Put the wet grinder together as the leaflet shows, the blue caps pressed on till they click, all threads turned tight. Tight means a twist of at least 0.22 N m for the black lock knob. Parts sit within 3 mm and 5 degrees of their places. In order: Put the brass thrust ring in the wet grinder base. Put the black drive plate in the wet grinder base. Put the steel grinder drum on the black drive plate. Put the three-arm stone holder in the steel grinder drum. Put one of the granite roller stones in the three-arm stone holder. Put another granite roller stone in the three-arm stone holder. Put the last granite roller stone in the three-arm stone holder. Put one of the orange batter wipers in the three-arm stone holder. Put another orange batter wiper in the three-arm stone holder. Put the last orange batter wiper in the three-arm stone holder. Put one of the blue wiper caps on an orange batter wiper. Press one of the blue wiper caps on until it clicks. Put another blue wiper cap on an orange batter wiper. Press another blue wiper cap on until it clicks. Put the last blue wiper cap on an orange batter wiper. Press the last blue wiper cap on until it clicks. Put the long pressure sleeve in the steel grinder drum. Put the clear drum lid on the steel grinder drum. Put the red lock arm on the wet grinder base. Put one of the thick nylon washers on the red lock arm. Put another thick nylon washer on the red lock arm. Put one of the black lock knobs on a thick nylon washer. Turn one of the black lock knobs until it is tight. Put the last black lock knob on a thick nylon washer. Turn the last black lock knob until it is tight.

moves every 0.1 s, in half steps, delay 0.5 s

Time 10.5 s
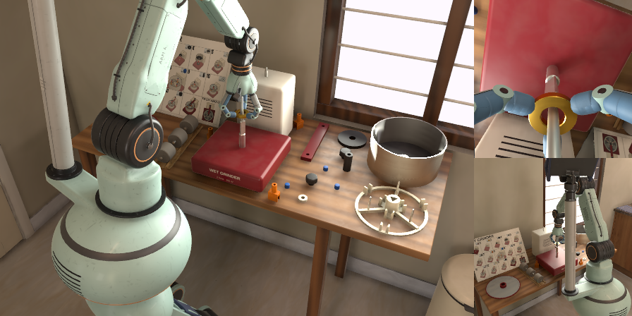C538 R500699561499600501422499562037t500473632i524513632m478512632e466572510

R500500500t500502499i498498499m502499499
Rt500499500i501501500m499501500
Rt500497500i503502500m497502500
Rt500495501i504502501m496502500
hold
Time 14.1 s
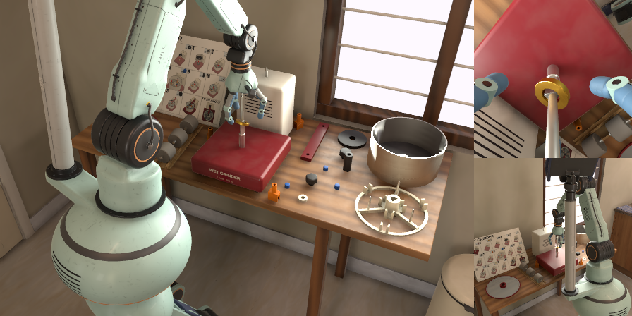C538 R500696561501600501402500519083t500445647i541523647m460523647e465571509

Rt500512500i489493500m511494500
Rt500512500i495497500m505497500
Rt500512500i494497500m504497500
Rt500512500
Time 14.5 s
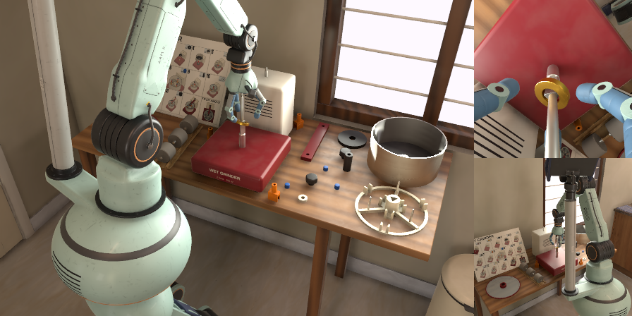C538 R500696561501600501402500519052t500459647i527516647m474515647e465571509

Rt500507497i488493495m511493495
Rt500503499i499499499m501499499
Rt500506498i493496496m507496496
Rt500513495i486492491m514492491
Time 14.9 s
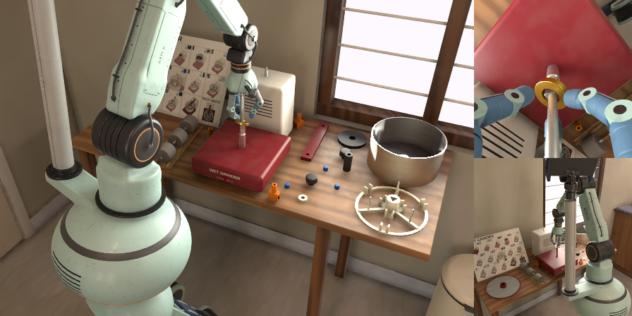C538 R500696561501600501402500519029t500472647i518510647m483510647e465571509

Rt500517492i481489487m519489487
Rt500496503i506504503m495503503
Rt500493504i508505504m493505504
Rt500492504i509506504m493506504
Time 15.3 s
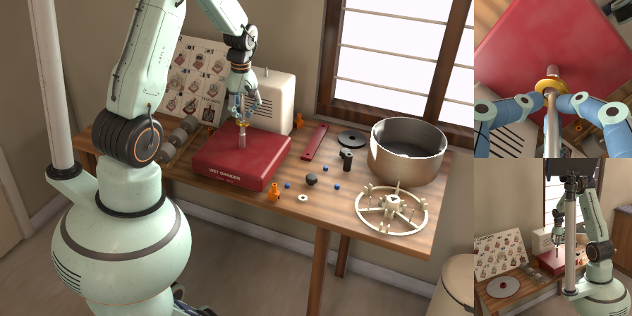C538 R500696561501600501402500519014t500481645i511506645m488506645e465571509

Rt500497502i504503502m496503502
Rt500501500i500501500m499500500
Ri499499499m501499499
Rt500501499i499499499
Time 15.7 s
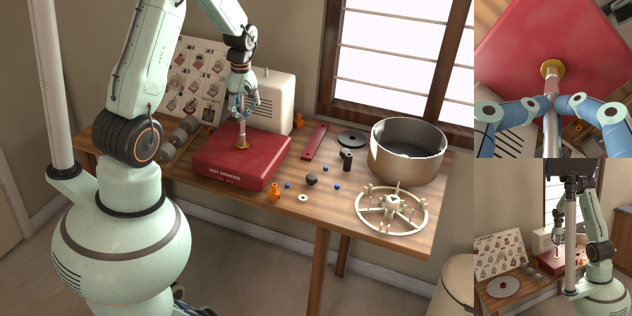C538 R500696561501600501402500519009t500487645i510506645m489506645e465572509

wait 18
R500506500
R501514498
R501514498
R500512500
R500510500
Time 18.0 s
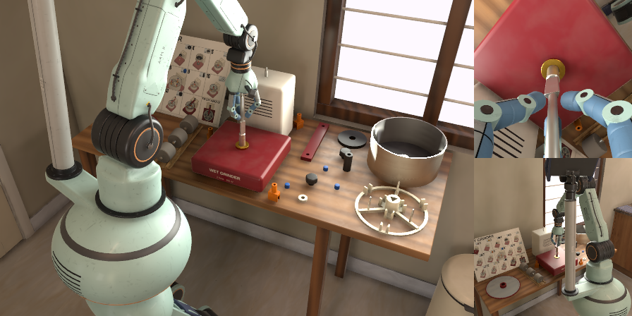C538 R500696561501600501402500519019t500483646i515509646m485509647e465571509

R500508500
hold
R500502500
hold
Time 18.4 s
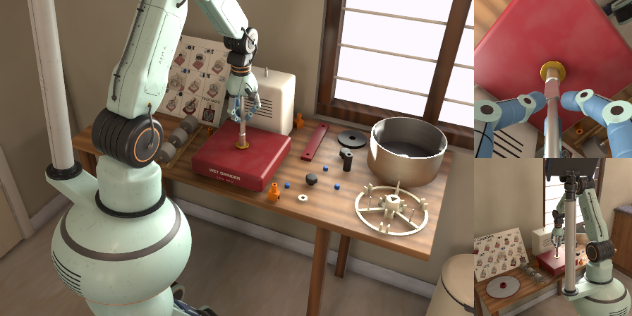C538 R500698561500600500402500519019t500483646i515509646m485509647e466572510

hold
R500470500
R499436502
R500416500
R500408500
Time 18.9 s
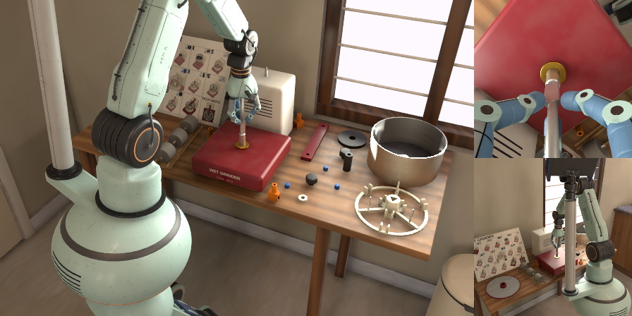C538 R500700561501600500402500519019t500483646i515509646m485509647e466573511

R504404502
R511408505t500494500i505503500m495503500
R535424514t500482500i516509500m484509500
R561444525t500471500i525514500m475515500
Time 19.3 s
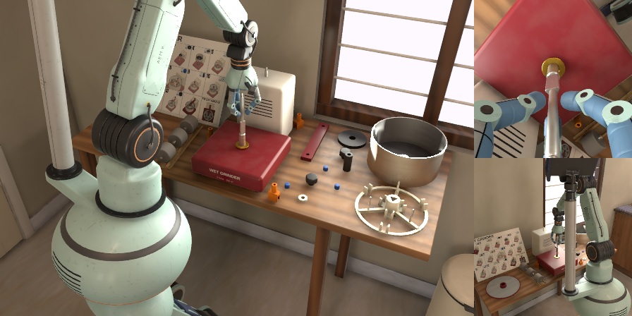C538 R500691561501600501402501519019t500483646i515509646m485509647e464570508

R580474532t500465500i531518500m469518500
R589494536498500499500t500470500i527516500m473516500
R591502537
R591502537m491505499
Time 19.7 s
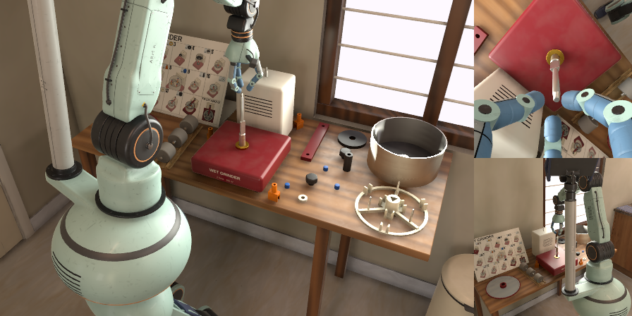C538 R502670562501600501402501519024t500480646i517510646m483510647e458565499

R585502535
R574502530
R557500523
R543500517
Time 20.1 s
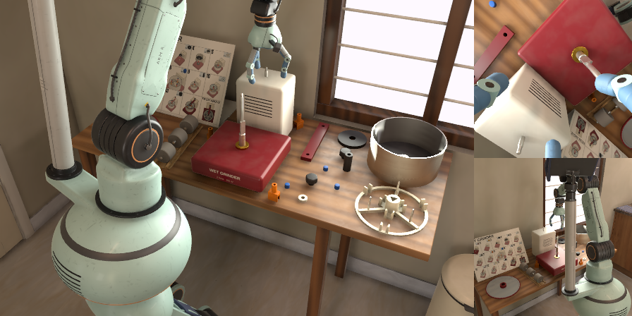C538 R519665569500600500402500519101t500440647i550529647m450529647e465570505

R522500509
hold
hold
hold
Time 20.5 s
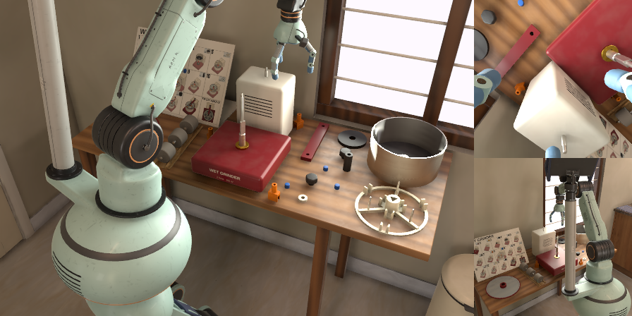C538 R537665576500600499402500519112t500436647i555532647m445532647e477580514

hold
B504496506
B511489516
B518482526
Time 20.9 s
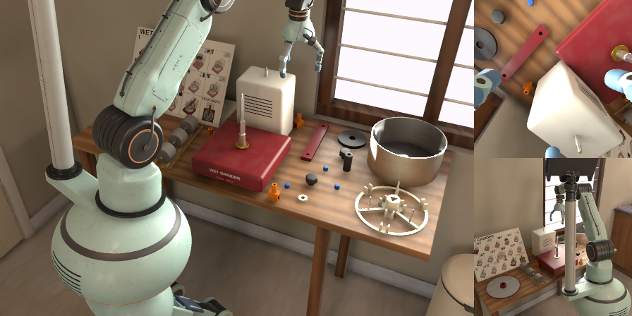C538 R542665578501600500402501519112t500436647i555532647m445532647e481585517

B524476535
B529472542
B530470544
B531469545
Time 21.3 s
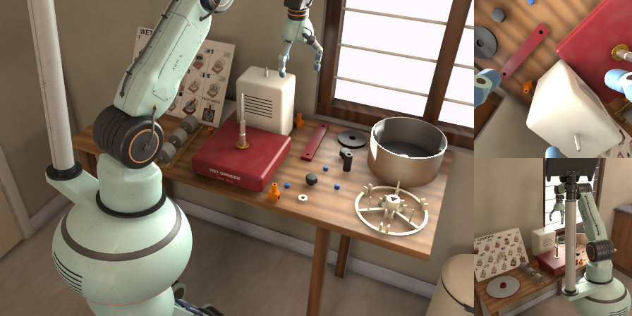C538 R541665579501600500402501518112t500436647i555532647m445532647e482584517

B529472542
B526475538
B520480530
B513487519
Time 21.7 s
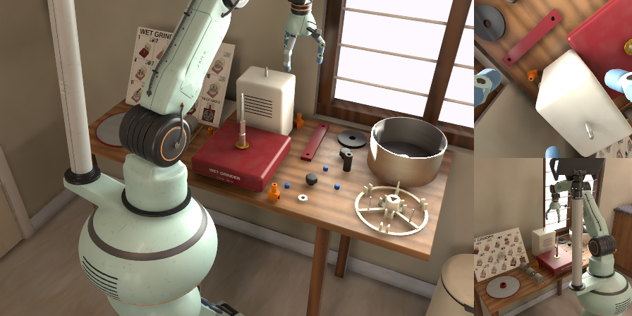C538 R545665591501600500400501507112t500436647i555532647m445532647e491584522

B506494509
hold
hold
hold
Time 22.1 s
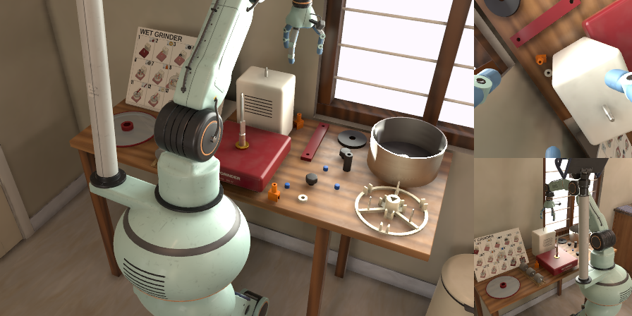C538 R547665605501600500400501494112t500436647i555532647m445532647e502584530

hold
hold
hold
hold
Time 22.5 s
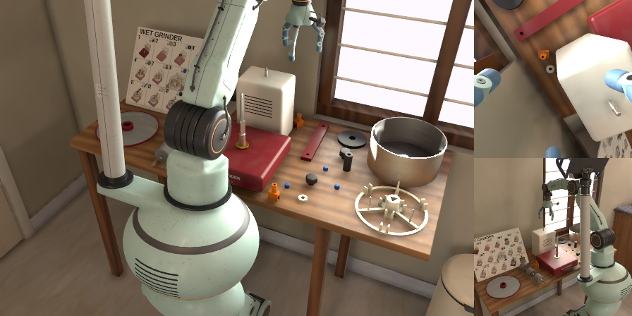C538 R546665608501600500400501492112t500436647i555532647m445532647e505584532

R525522493500508500500
R552544484500516500500
R567558478500520500500
R574564478500522500500
R576568477500524500500
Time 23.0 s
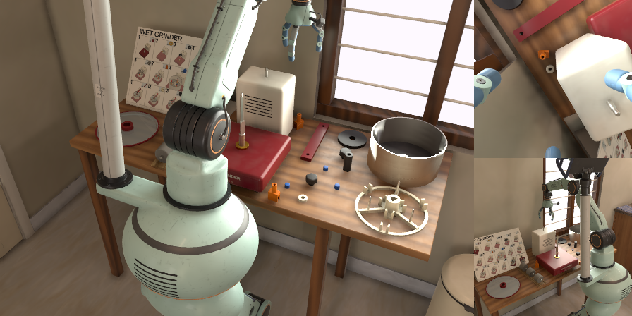C538 R546665607501600500400501492112t500436647i555532647m445532647e505584532

R577568475501524498500
R577566475501524498500
R574564476500524500500
R576566477500524500500
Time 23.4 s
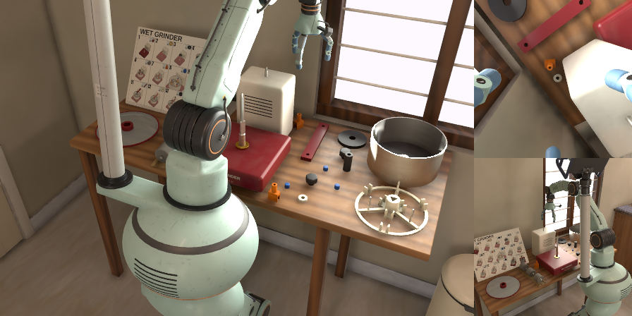C538 R556673604501600500400501502112t500436647i555532647m444532647e510588533

R574568476501522498500
R569572478501520498500
R560576481501518498500
R547584485501516498500
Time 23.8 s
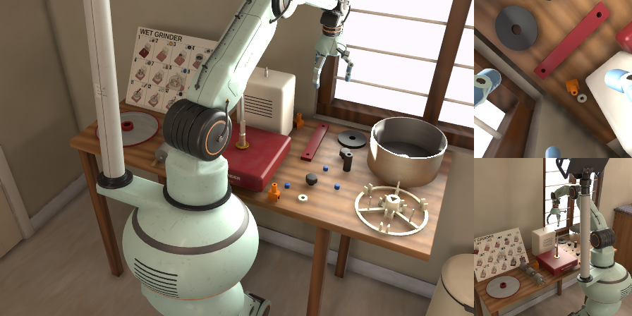C538 R572688599501600500402501520112t500436647i555532647m444532647e520597535

R532584491501510498500
R517570496
R505552498500502500500
R500526500
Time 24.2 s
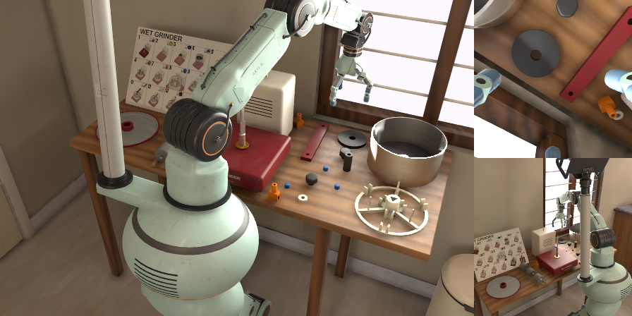C538 R589703594500600500407500536112t500436647i555532647m444532647e531609536

hold
hold
hold
R500524500
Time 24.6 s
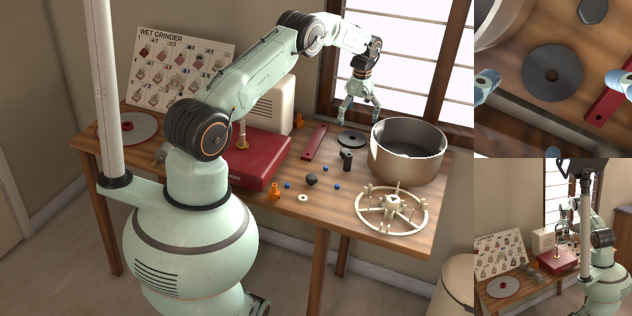C538 R596721591501600500410501544112t500436647i555532647m444532647e537623537

R501548498501500498500
R501556498
R500550500
R500542500
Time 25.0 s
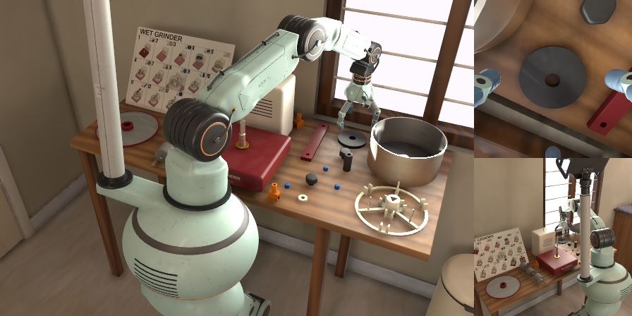C538 R596724591501600500410501544112t500436647i555532647m444532647e538625537

R500532500
R500526500
R500522500
R500512500
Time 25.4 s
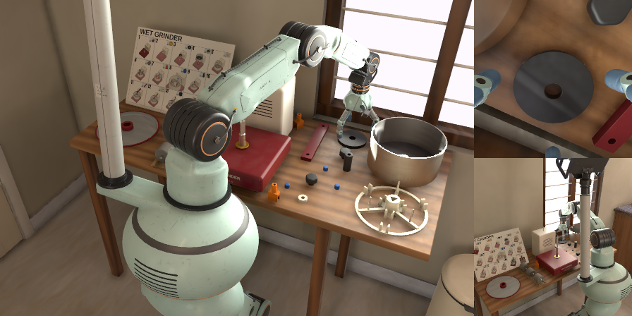C538 R596734591501600500410501544112t500436647i555532647m444532647e539629538

hold
hold
Rt500507500i490494500m510494500
hold
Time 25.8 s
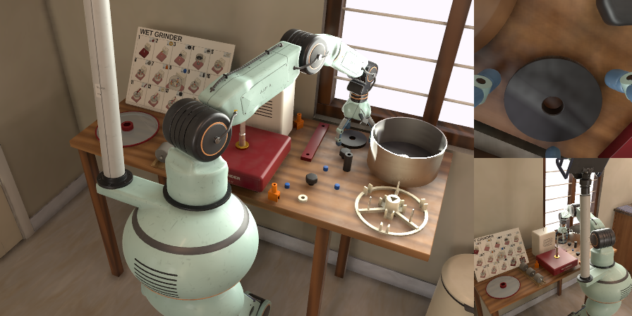C538 R596741591501600500410501544112t500436647i555532647m444532647e539635539

Rm504497500
Rt500507500m504498500
Ri488493499m513493499
Rt500520498i470482493m532482493
Rt500534493i454473483m546474483
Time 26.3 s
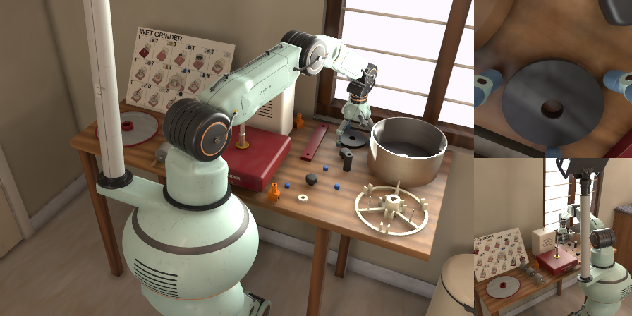C538 R596742591501600500410501544103t500440647i551530647m449529647e539636539

Rt500533494i456476485m543476485
Rt500528496i462480489m537480489
Rt500521498i469484493m530483493
Rt500517498i474487495m525486495
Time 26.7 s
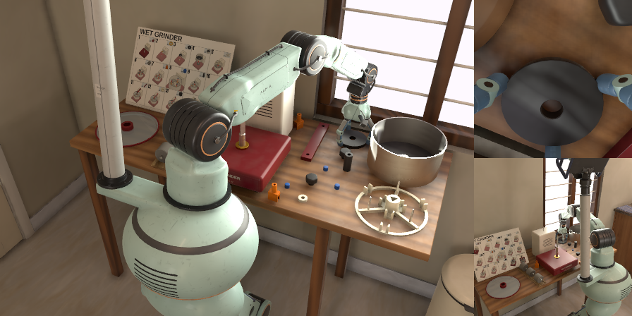C538 R596742591501600500410501544093t500444647i547527647m453527646e539636539

Rt500514500i477489497m522488497
Rt500512500i480490498m520490498
R500492500t500511500i482491498m518491498
R500474500t500513500i481491498m519490498
R500446500t500515499i479489497m521489497
R500418500i478489497m522489497
R488404497
R471404491
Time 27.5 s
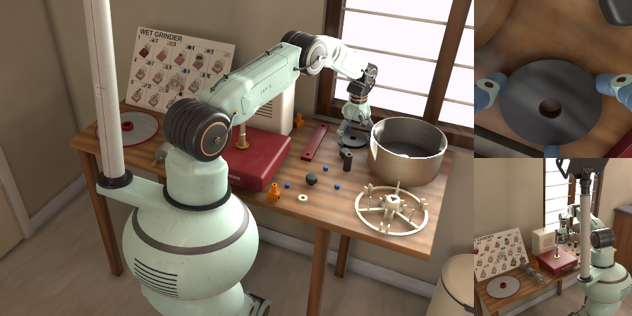C538 R596741591501600500410501544092t500443647i546526646m454525647e539636539

R454408486499498502500
R440412482
R433422479
R427426477498498499500
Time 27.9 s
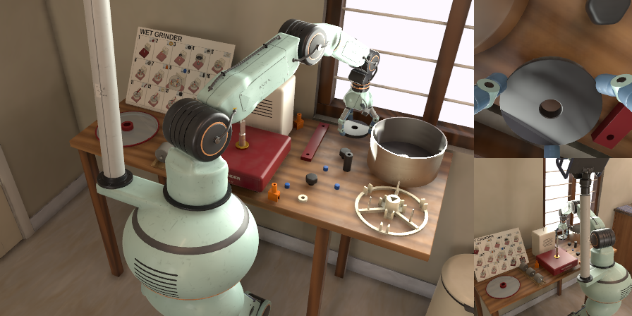C538 R596728591502600500410501544092t500444647i546526646m454525647e538628538

R423430477
R423432477t500514499i479489497m521489497
R423430477499498502500
R424430475
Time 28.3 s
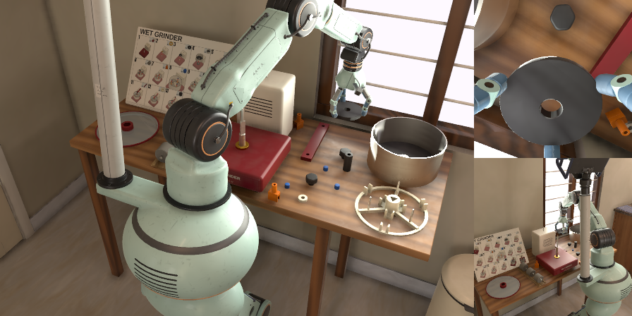C538 R585708588501600501410501543092t500444647i546526646m454525647e531607534

R422430475
R421432477
R419436476499498502500
R417442475
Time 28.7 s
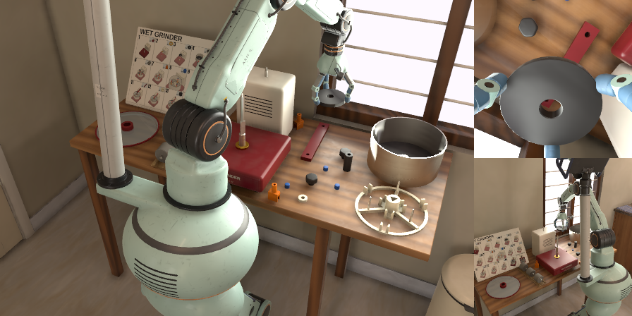C538 R569693583502600500409502542092t500444647i546526646m454525647e518588528

R412448473
R406458470500498500500
R402470471
R400480470499498502500t500513499i480489497
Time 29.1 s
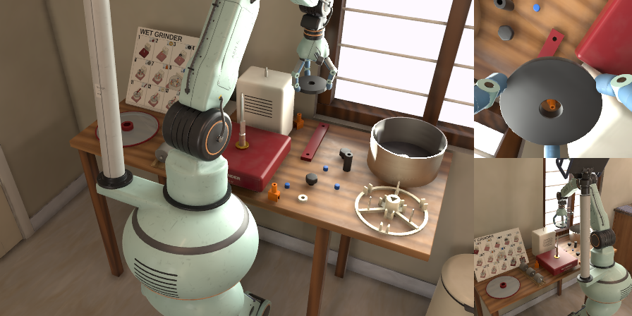C538 R552678578502600501409502542092t500444647i546526646m454525647e505574518

R400490470
R400496470
R405508472
R417526475499498502500
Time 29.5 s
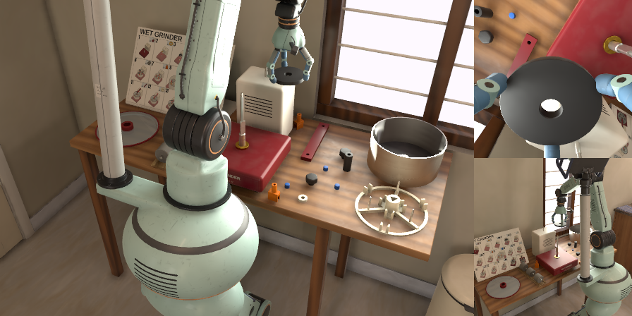C538 R532667571503600501409502540092t500444647i546526646m454525647e492564506

R442544483t500513500i481489498m520490498
R474554494
R494554500
R499548502t500514499i479489497m520489497
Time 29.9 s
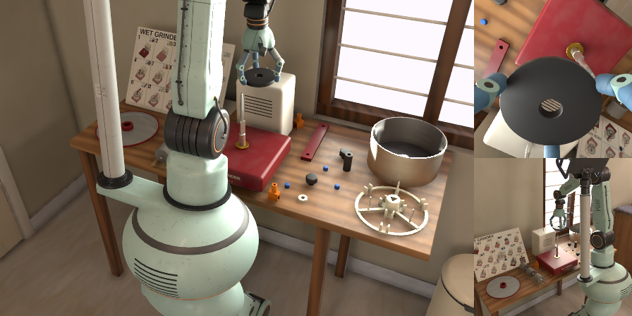C538 R510665565503600501408502540092t500443647i546526646m454525647e483560494

R500532500t500516499i477489496m522488496
R500514500
hold
hold
